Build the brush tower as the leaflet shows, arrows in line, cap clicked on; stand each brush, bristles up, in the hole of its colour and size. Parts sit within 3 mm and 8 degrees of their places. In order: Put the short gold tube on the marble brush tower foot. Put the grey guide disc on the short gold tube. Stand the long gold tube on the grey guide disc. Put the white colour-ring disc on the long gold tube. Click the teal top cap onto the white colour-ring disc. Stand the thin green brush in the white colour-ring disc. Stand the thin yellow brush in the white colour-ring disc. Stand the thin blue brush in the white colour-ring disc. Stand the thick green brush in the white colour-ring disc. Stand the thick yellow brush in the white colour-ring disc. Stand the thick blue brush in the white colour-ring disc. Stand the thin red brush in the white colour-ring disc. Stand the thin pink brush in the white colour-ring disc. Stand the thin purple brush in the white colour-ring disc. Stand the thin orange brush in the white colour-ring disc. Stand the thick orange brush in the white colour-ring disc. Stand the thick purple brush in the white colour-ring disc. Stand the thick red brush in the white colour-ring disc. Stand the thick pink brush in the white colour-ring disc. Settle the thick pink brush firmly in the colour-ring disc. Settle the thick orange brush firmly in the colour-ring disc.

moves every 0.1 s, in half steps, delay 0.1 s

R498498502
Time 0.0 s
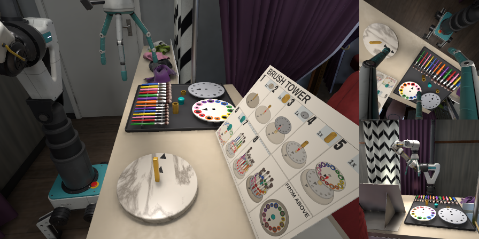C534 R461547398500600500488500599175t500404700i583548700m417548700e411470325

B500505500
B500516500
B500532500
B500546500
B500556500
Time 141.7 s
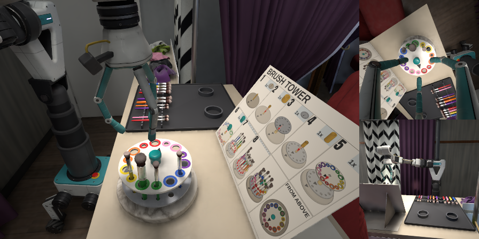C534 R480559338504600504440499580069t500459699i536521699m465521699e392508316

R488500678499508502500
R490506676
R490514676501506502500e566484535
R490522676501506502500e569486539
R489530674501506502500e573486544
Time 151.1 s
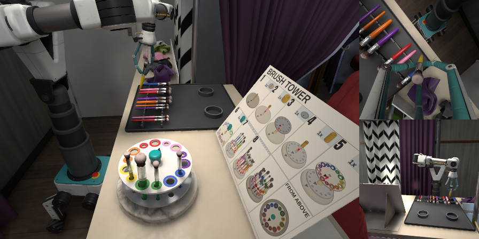C534 R455586491481598499459493591017t500486699i515508699m489507699e456509404

R498500501
Rm501499500
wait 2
R499500502t500502499i497499499m503499498
R499498502t500506498i492496497m508496497
R505484503t500510497i487493495m513493495
R511466503t500511497i486492495m514492495
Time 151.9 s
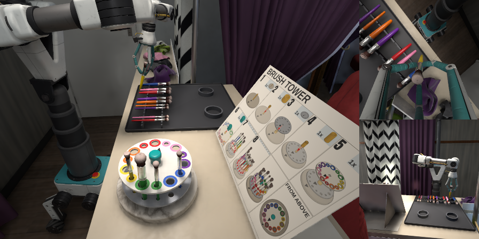C534 R455586491481598499459493591014t500488699i514508699m490506699e456509404

R526446503i486491495
R541436505t500510496i485491494m514492494
R559440504
R568450506t500511496
R564466505i484491494m515491494
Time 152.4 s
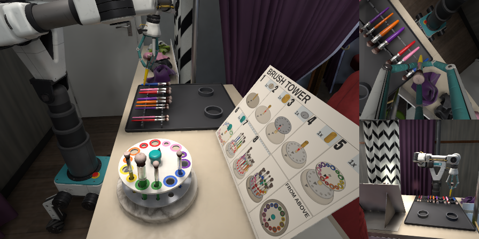C534 R463577491481598499459493591013t500489698i514508699m491506699e455505405

R551478504m515491493
R532486503i483490493m516491493
Rt500512496
Ri483489493
hold
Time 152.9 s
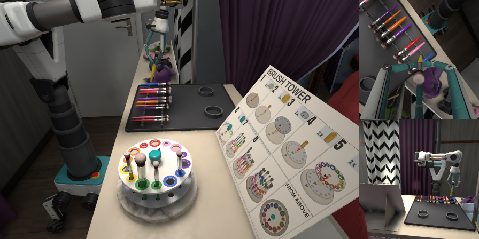C534 R471573492481598499459493591012t500489698i514508699m491506699e455504408

Rt500513496i482489493m517490493
Ri481489492m518490492
R498498499t500513495
R496492480499504498500t500514495i480488492m519490492
R496486455499508498500
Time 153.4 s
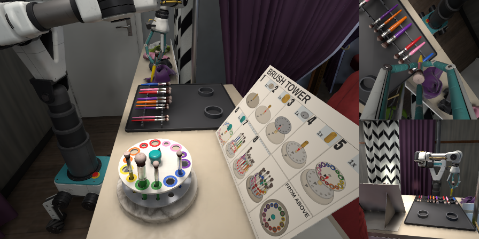C534 R471573492481598499459493591012t500489698i514508699m491506699e455503408

R495474418499514496500
R495466387498518494500
R494458362498524492500
R494454346498526492500
R492450340498528492500
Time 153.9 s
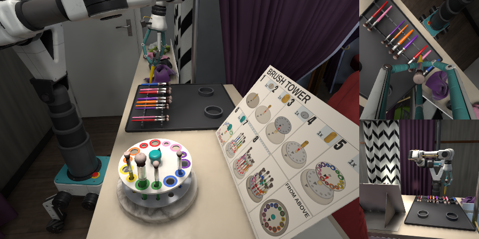C534 R471568474485599500468495595012t500489698i514508699m491506699e453500392

R493450336496528495500
R491450336496528495500e435474358
R491450336496528493500
R491450336496528493500
R491450336496528493500
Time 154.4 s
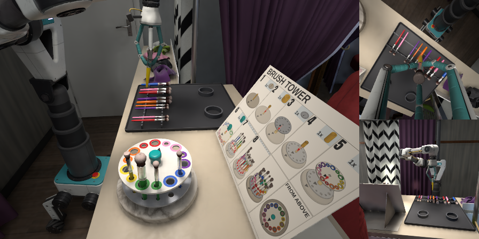C534 R470559442490599502486497599012t500489698i514508699m491506699e442494363

R493450336496528493500
R493450338496528493500
R493450338496526493500
R491450338496526493500
R491450338496528493500e397504415
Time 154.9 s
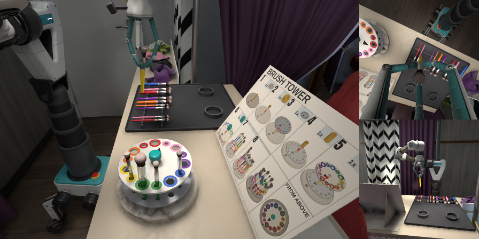C534 R470550410496600502505499600012t500489698i514508699m491506699e425493339

R491450336496528493500
R493450336496528493500
R493452336496528493500
R493458336496528493500
R492466334496528493500
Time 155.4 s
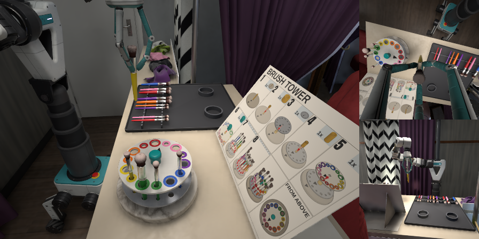C534 R470541377501600500523499597012t500489698i514508699m491506699e406495325

R492476334494528493500
R492484334494528493500e426522465
R493490344492526494500
R493494359492524494500t501513495i479489491
R494496390493520496500
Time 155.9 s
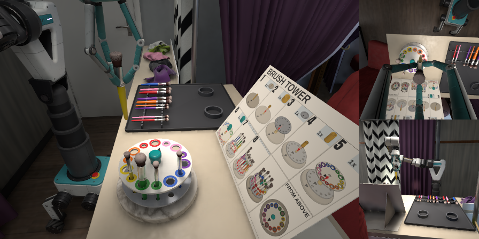C534 R469537345505600497540500592012t500489698i514508699m491506699e391499317

R494496421495514497500
R497496453
R498496478498504499500
hold
hold
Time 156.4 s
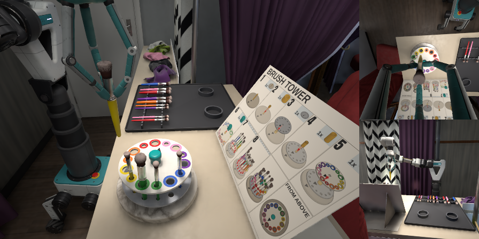C534 R469537332506600495547502588012t500489698i514508699m491506699e386502315

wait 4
R497496505
R497494505
hold
hold
hold
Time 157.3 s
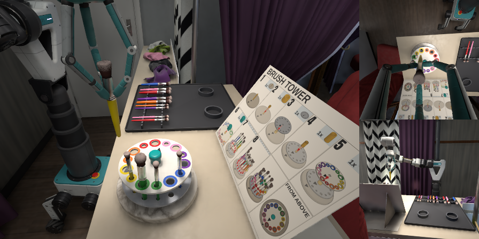C534 R469537332506600494547502588012t500489698i514508699m491506699e386501315

hold
R497522503
R497550503499500498500
R495588504501500498500t501512496i479488491m519490491
R494612502
R495620504
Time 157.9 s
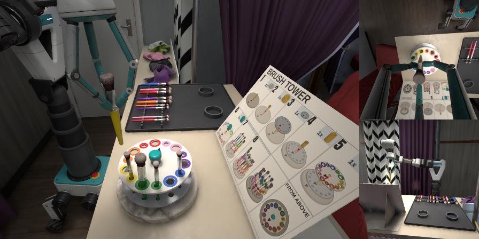C534 R469545332507600495547502588012t500489698i514508699m491506699e384504314

R497616503
R497604503
R497592503
R497580503
R499572502e482514497
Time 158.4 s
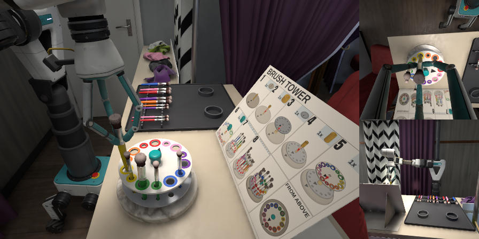C534 R469567332507600495547501588012t500489698i514508699m491506698e380512312

R499564502
R499556502
R499550502
R497544503
R497530503499500498500
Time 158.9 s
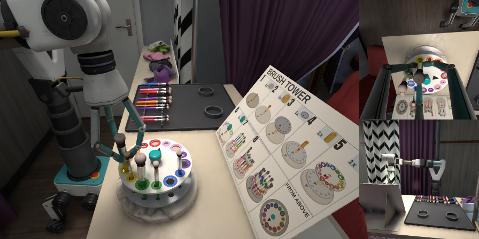C534 R469579332507600495547501588012t500489698i514508699m491506698e378514311

R497514505497500497500
R495504505
R497502505t501512496m518491492
hold
hold
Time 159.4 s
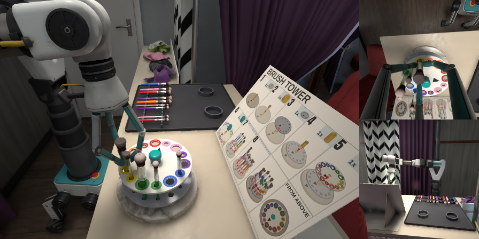C534 R469582332508599494547501588012t500489698i514508699m491506698e377515311

Rt501506498i489494496m509495496
R498504501t500499500i500500501m501500500
R498502501i501500500m499500500
Rt500499500i501501500m499501500
R499496502t500498500i501501499m498501500
R497490503t500497500i502501500m498501500
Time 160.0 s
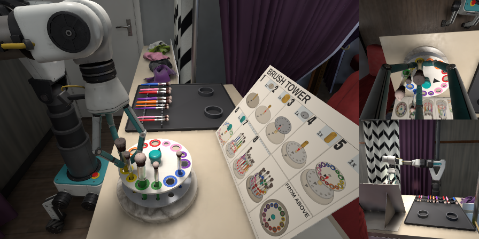C534 R469582332508599494547502588016t500487698i516509699m490507699e377515311

R497470503t500491500i508504500m491505500
R499444502t500485501i512507501m486508501
R499404502t500482501i515508501m483509501
R499376511500498500500t500482500i515508500m484509500
R499380546501490502500t500489500i509505500m489506500
